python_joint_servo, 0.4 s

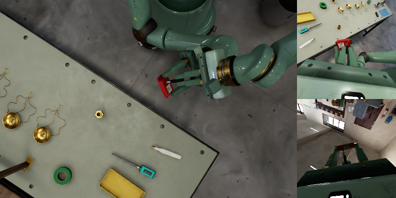R joints 45 3 -47 105 -39 -143 77, 508 -211 216, 37 -89 26, 87 24 -42, 49. L joints 108 0 -74 72 -91 76 -38, 510 -188 262, -10 -72 -69, -99 0 15, 7. Torso joints 215. Camera 579 -298 942, -6 2 -100, 21 98 1
right.servo_j([0.779, 0.059, -0.829, 1.840, -0.674, -2.489, 1.349])
right.gripper.move(0.049)
left.servo_j([1.893, 0.006, -1.297, 1.250, -1.589, 1.326, -0.657])
left.gripper.move(0.007)
torso.move(0.215)

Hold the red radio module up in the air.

right.servo_j([0.777, 0.064, -0.833, 1.840, -0.675, -2.488, 1.348])
right.gripper.move(0.039)
left.servo_j([1.896, 0.033, -1.306, 1.318, -1.612, 1.269, -1.465])
left.gripper.move(0.000)
